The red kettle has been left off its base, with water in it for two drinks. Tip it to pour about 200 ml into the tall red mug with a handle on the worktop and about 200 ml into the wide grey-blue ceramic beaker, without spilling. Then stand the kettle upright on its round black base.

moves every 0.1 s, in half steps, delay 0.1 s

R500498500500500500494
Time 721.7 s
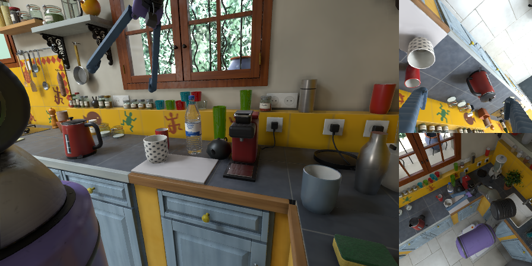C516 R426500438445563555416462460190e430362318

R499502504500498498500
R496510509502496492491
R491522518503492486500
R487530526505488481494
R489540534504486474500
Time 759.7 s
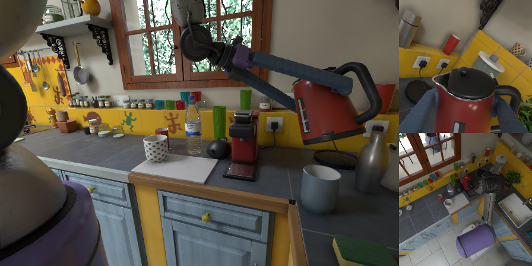C516 R594522395591540509529454416131e469378356

hold
hold
hold
hold
hold
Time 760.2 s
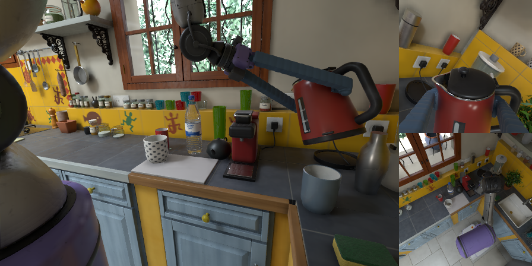C516 R594522395591540509529454416131e469378356

hold
hold
hold
hold
hold
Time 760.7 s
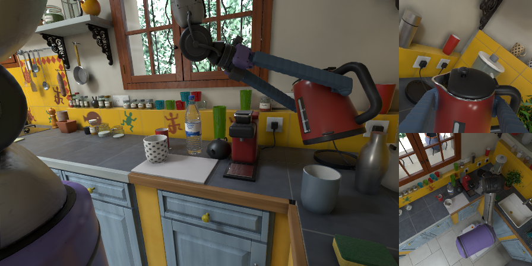C516 R594522395591540509529453416131e469378356

hold
hold
hold
hold
hold
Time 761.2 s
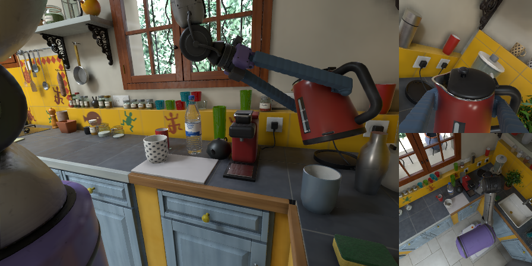C516 R594522395591540509529454416131e469378356

hold
hold
hold
hold
hold
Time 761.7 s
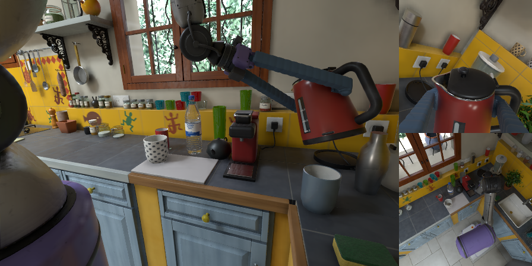C516 R594522395591540509529454416131e469378356

hold
hold
hold
hold
hold
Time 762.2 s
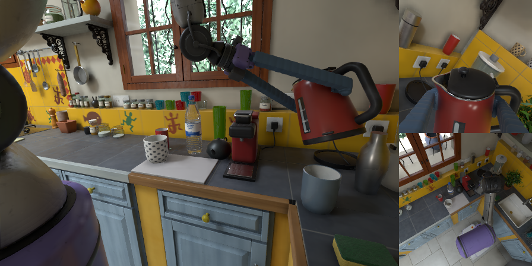C516 R594522395591540509529454416131e469378356

hold
hold
hold
hold
hold
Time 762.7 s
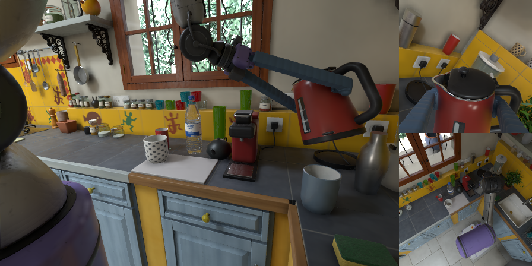C516 R594522395591540509529454416131e469378356

hold
hold
hold
hold
hold
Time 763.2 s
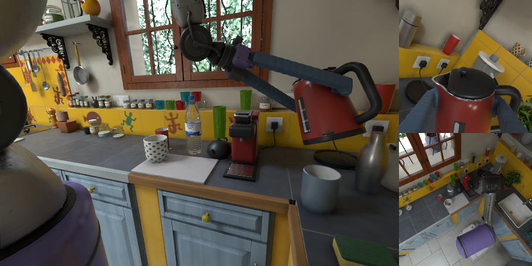C516 R594522395591540509529454416131e469378356

hold
hold
hold
hold
hold
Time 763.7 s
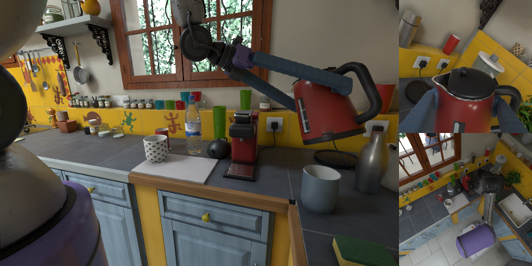C516 R594522395591540509529454416131e469378356

hold
hold
hold
hold
hold
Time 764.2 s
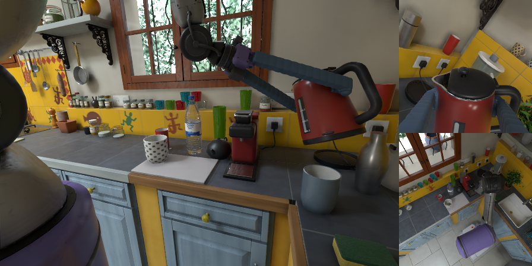C516 R594522395591540509529454416131e469378356

hold
hold
hold
hold
hold
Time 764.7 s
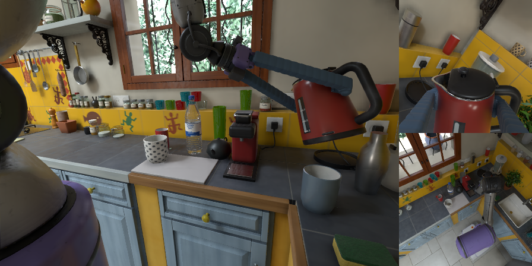C516 R594522395591540509529454416131e469378356

hold
hold
hold
hold
hold
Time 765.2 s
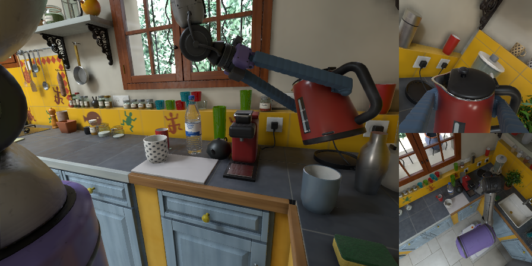C516 R594522395591540509529454416131e469378356

hold
hold
hold
hold
hold
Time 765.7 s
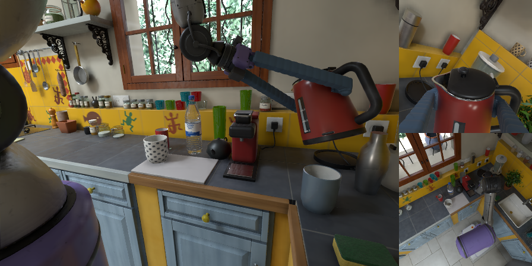C516 R594522395591540509529454416131e469378356

hold
hold
hold
hold
hold
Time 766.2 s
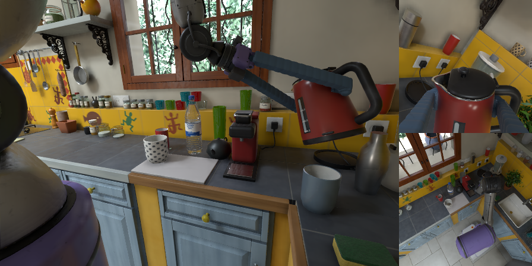C516 R594522395591540509529454416131e469378356

hold
hold
hold
hold
hold
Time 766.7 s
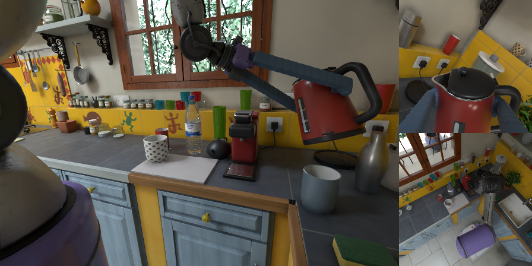C516 R594522395591540509529454416131e469378356

hold
hold
hold
hold
hold
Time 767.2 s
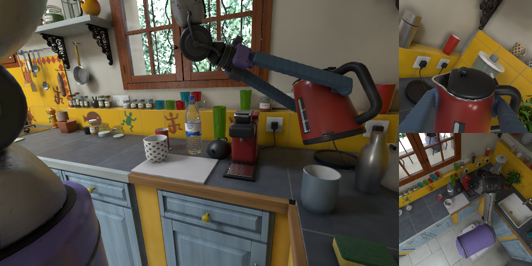C516 R594522395591540509529454416131e469378356

hold
hold
hold
hold
hold
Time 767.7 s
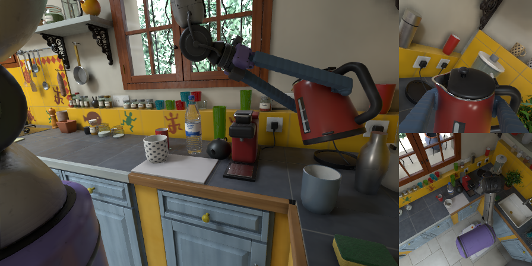C516 R594522395591540509529454416131e469378356

hold
hold
hold
hold
hold
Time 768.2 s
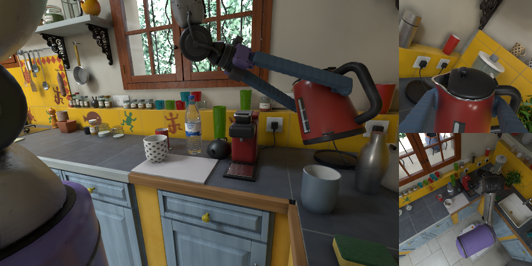C516 R594522395591540509529454416131e469378356

hold
hold
hold
hold
hold
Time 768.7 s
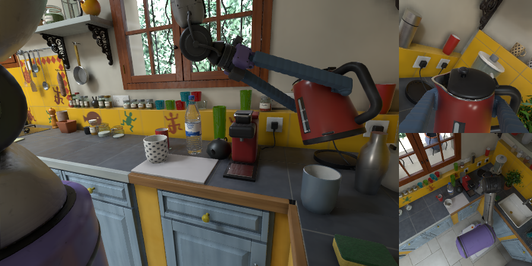C516 R594522395591540509529454416131e469378356

hold
hold
hold
hold
hold
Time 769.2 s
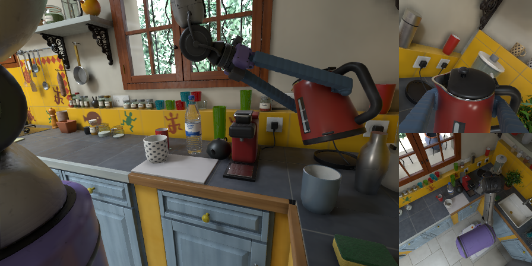C516 R594522395591540509529454416131e469378356

hold
hold
hold
hold
hold
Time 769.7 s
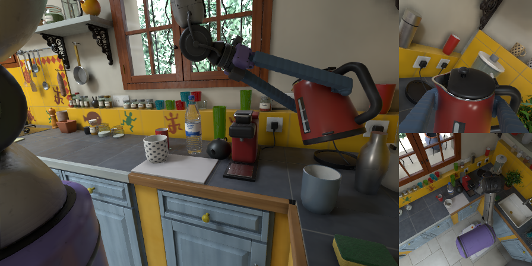C516 R594522395591540509529454416131e469378356

hold
hold
hold
hold
hold
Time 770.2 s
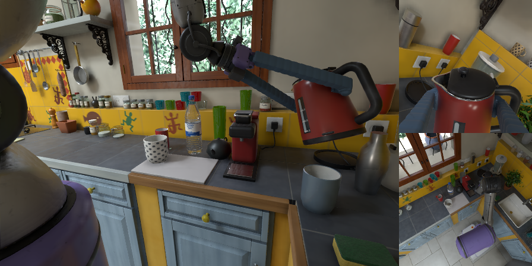C516 R594522395591540509529454416131e469378356

hold
hold
hold
hold
hold
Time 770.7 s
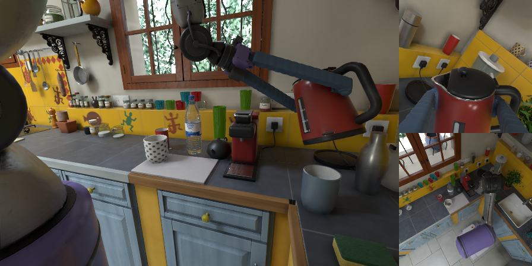C516 R594522395591540509529454416131e469378356

R504494509498500500500
R511496523500498500500
R519500540504492501500
R523500549510486502500
R528502554511480507500
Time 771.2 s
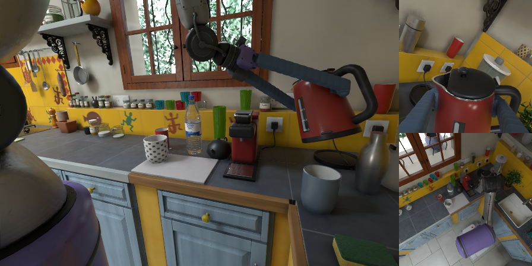C516 R598523403590541517534459415131e472379356

R528502561510478509500
R529504559510480509500
R531506559510480509500
R533508558510482509500
R538510553508482508500
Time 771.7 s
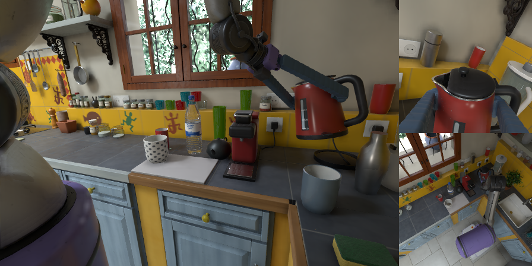C516 R608527421579547540555477420131e482381349

R545512552506482508500
R552516550507484506500
R555522551505484503500
R557526551503482503500
R562530550501482502500
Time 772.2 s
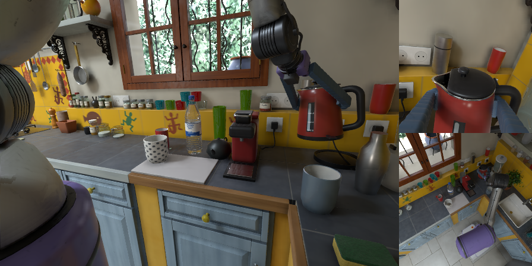C516 R622535436565550558570489430131e499391348

R567530547502484500500
R574528543504486501500
R582526535504490501500
R591516516502496500500
R591508508502500499500
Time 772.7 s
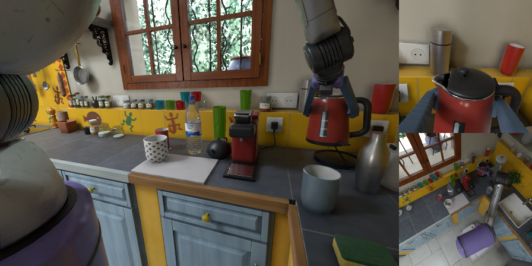C516 R642545447553551567580496440131e520408348

R579508499502504499500
R561516494502506499500
R534520494
R514518493
R503506495
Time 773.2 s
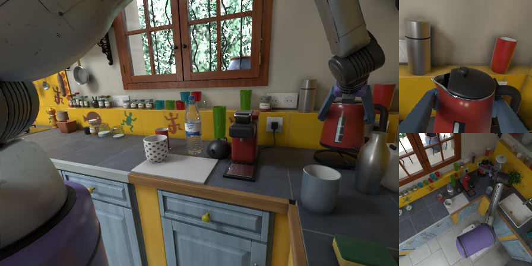C516 R657552448554550567579498438131e529419349

hold
R499490496
hold
R499492496500500498500
hold
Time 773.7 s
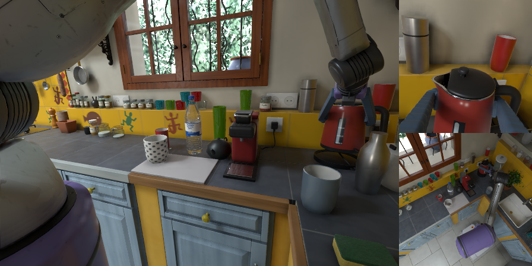C516 R657553447554550567578498438131e529420349

R497492497500500498500
R497490497
hold
hold
R499490498500500498500
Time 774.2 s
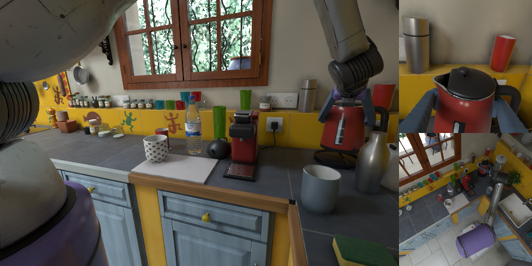C516 R657553447555550567578498438131e529420349

hold
hold
hold
hold
hold
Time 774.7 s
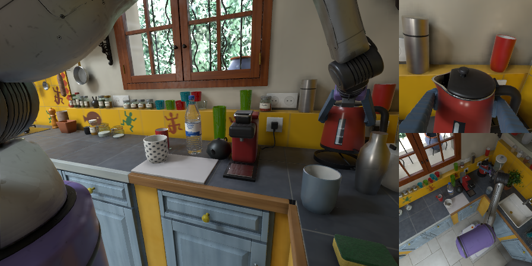C516 R657553447555549568578498438131e530420349

hold
hold
hold
hold
hold
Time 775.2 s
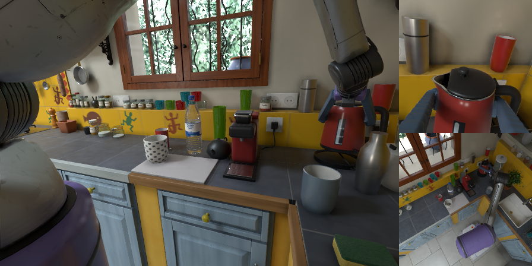C516 R657553447555549568578498438131e530420349

hold
hold
hold
hold
hold
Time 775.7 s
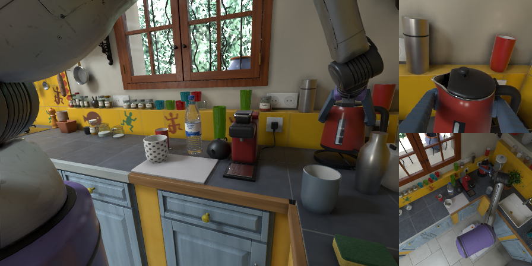C516 R657553447555549568578498438131e530420349

hold
hold
hold
hold
hold
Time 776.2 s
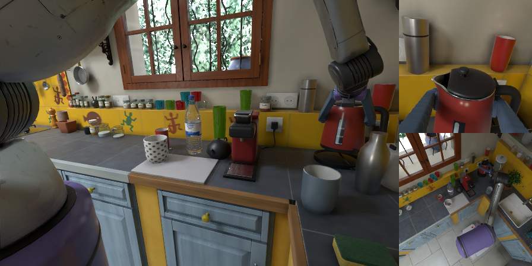C516 R657553447555549568578498438131e530420349

hold
hold
hold
hold
hold
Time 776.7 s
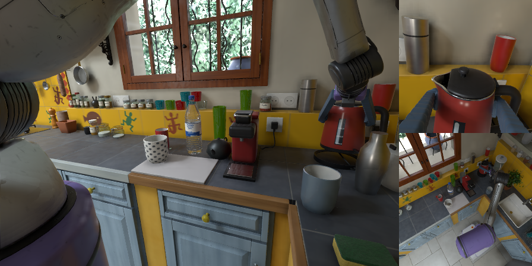C516 R657553447555549568578498438131e530420349

hold
hold
hold
hold
hold
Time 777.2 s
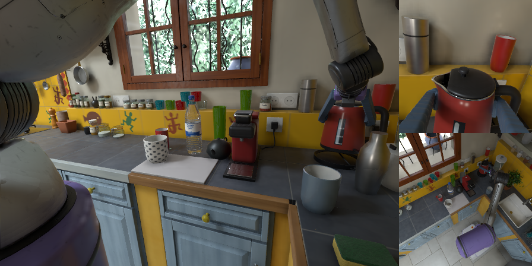C516 R657553447555549568578498438131e530420349

hold
hold
hold
hold
hold
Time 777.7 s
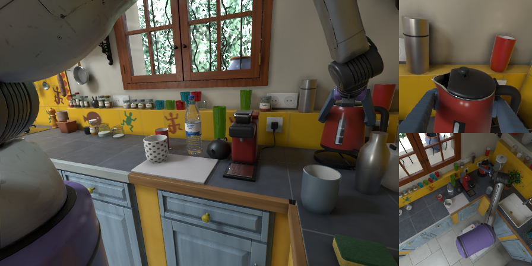C516 R657553447555549568578498438131e530420349

hold
hold
hold
hold
hold
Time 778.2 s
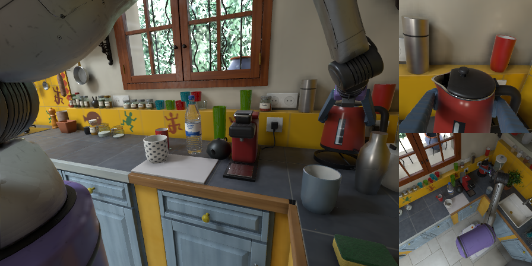C516 R657553447555549568578498438131e530420349

hold
hold
hold
hold
hold
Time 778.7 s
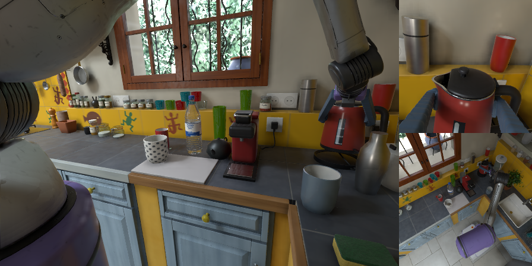C516 R657553447555549568578498438131e530420349

hold
hold
hold
hold
hold
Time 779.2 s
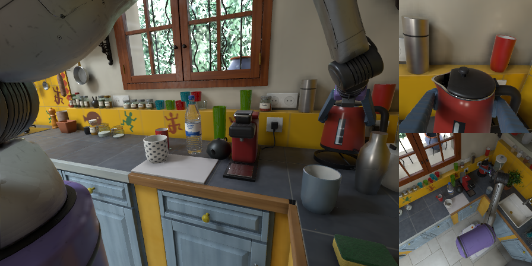C516 R657553447555549568578498438131e530420349

hold
hold
hold
hold
hold
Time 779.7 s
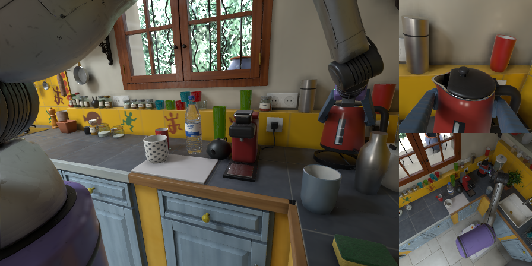C516 R657553447555549568578498438131e530420349

hold
hold
hold
hold
hold
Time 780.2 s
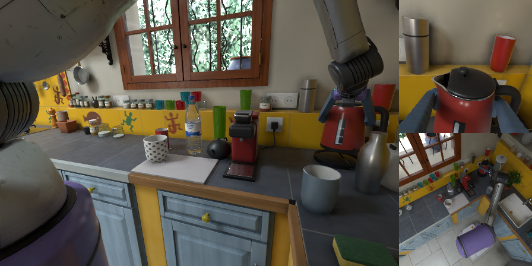C516 R657553447555549568578498438131e530420349

hold
R497494497
R497500497500498498500
R496506499
R499512498502500500500
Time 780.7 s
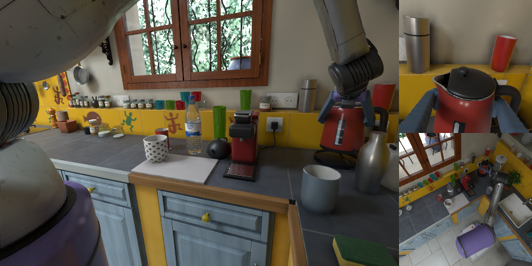C516 R657555447554548569579498439131e531422349

R498512500502500500500
R498514500
R497516497
R497516497
R497514497
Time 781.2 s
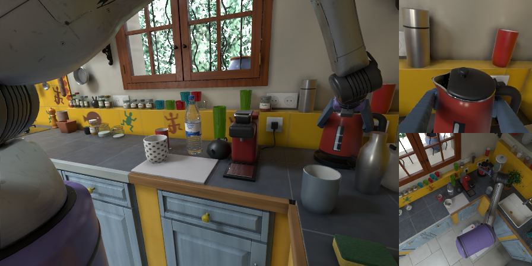C516 R656561448554547569579499439131e534426350

R498514500
R498510500
R499510498
R499506498498498500500
R499504498
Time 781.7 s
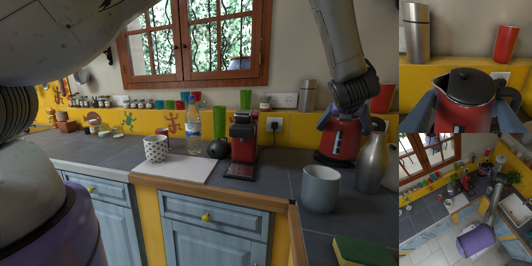C516 R656563448554547570579500439131e535428350

hold
hold
hold
hold
hold
